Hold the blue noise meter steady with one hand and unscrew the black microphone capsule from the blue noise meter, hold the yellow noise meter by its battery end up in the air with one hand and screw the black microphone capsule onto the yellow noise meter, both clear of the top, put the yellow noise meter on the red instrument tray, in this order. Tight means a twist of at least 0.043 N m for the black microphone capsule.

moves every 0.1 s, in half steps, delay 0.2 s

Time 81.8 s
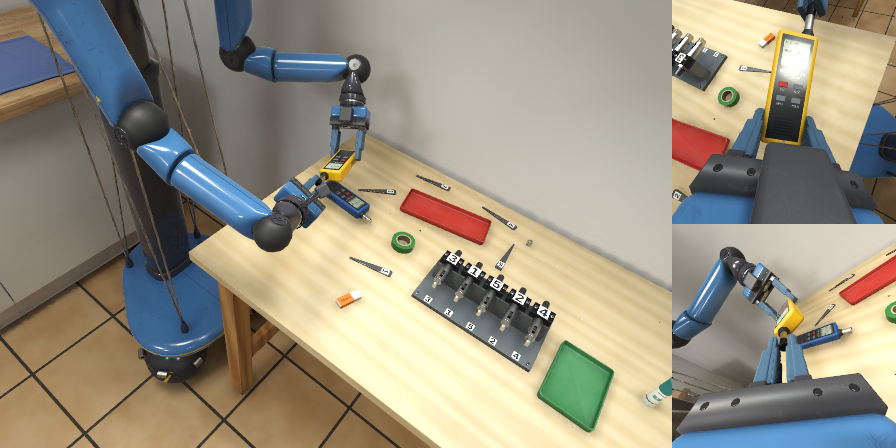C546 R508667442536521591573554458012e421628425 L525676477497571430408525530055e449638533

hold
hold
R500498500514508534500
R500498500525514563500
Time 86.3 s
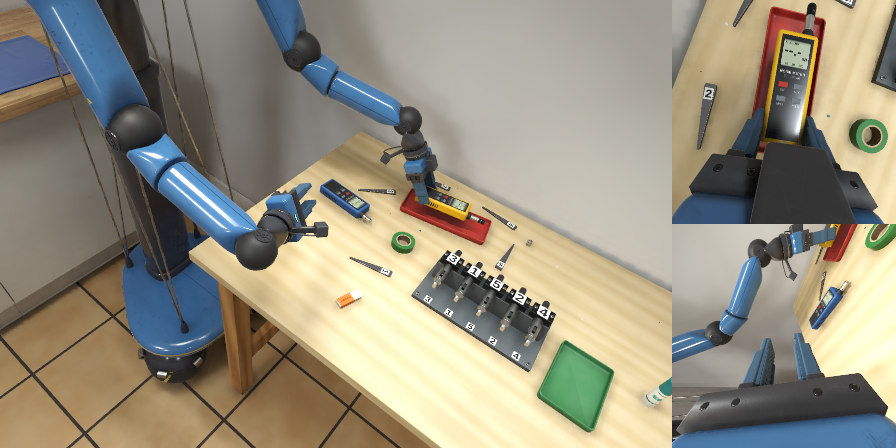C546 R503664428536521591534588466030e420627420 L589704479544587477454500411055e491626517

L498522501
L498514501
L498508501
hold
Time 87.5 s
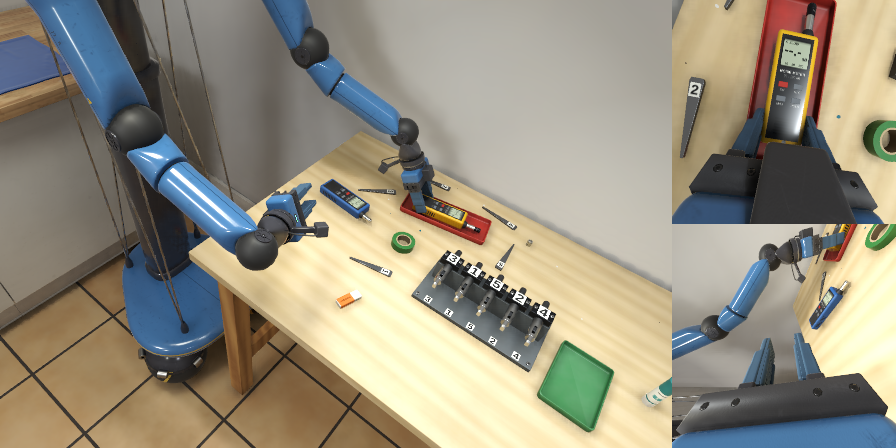C546 R503664428536521591534588466030e420627420 L589711479544587477454500411055e496622516

L499500498500498500510
hold
L500498500
hold
hold
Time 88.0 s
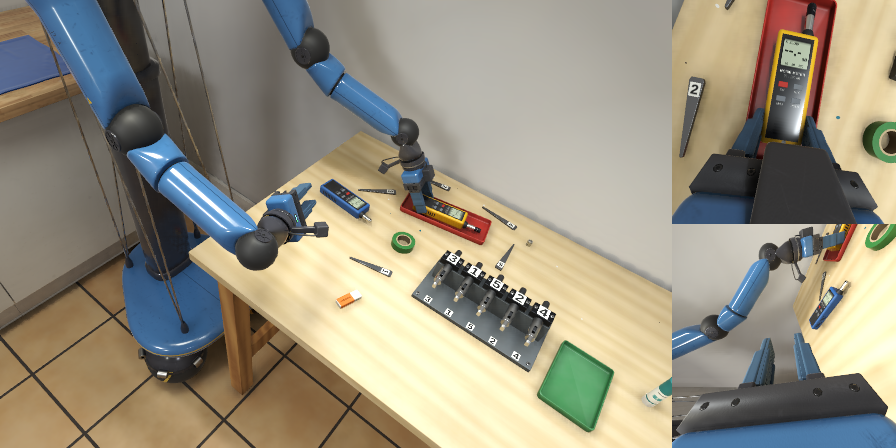C546 R503664428536521591534588466030e420627420 L589711478544587478455500411055e497622515

hold
L500496500
L500488500
L498472501
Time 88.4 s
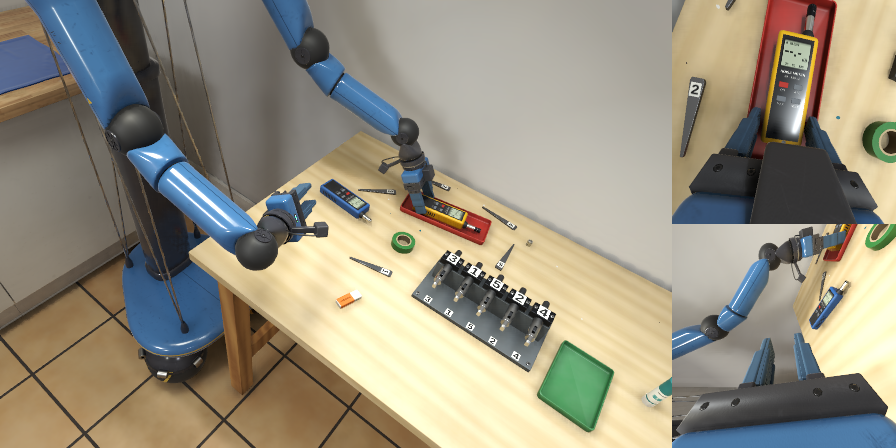C546 R503664428536521591534588466030e420627420 L589711478545587477455500411065e497622515

L498450501
L497430499
L500416500
L500424500
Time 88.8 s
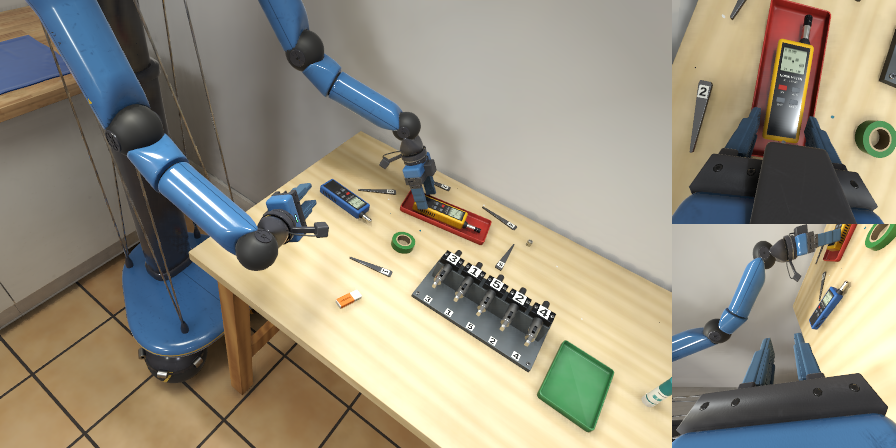C546 R503664428536521591534588466030e420627420 L589705479545587477455500411065e492625517

L500450500
L500476500
L500492500
hold
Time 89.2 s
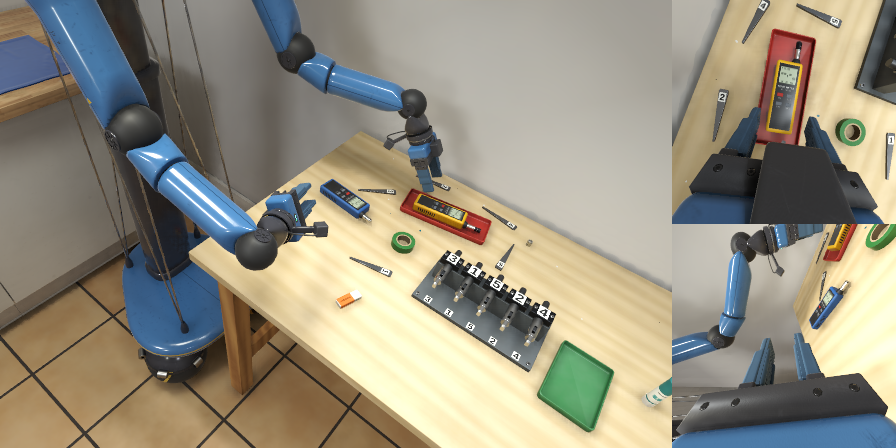C546 R503664428536521591534588466030e420627420 L589690479545586477455500411065e488628519

hold
hold
hold
hold
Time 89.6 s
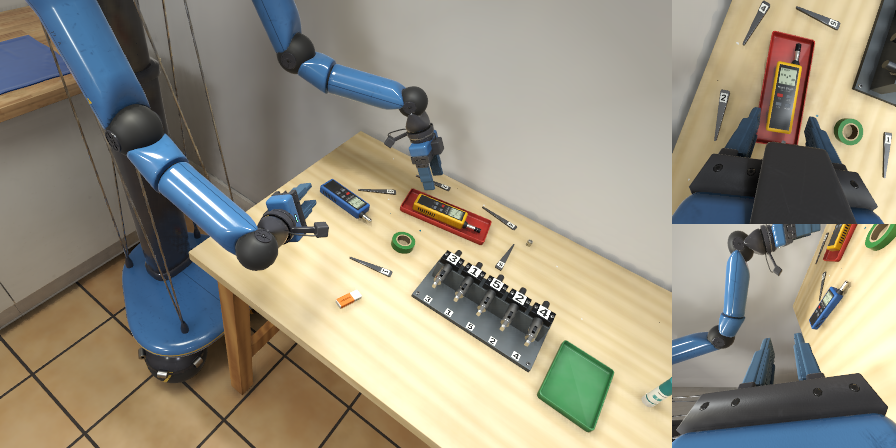C546 R503664428536521591534588466030e420627420 L589689479545587477455500411065e488628519

hold
hold
hold
hold
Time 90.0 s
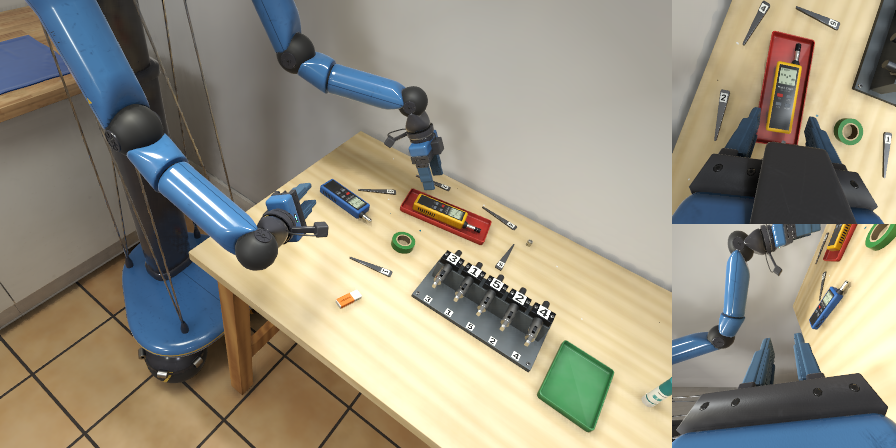C546 R503664428536521591534588466030e420627420 L589689479545587477455500411065e488628519

hold
hold
hold
hold
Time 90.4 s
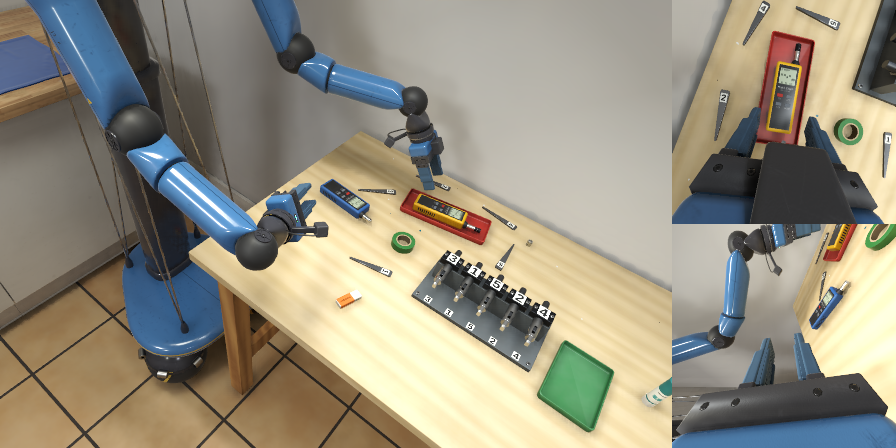C546 R503664428536521591534588466030e420627420 L589689479545587477455500411065e488628519

done
